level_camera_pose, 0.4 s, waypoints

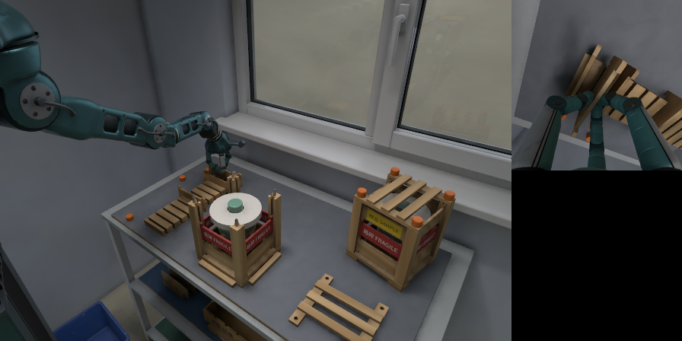R -160 693 1110, 0 100 0, -63 0 -78, 1, tips 0 -13 152, 6 3 149, -6 3 150. Base. Camera 775, -2 53 85, 100 4 0
R460673528500600500437500422001t500500500i500500500m500500500 B500500500

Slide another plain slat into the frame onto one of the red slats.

R460662527500600500437500422015t500523486i478487482m522487482
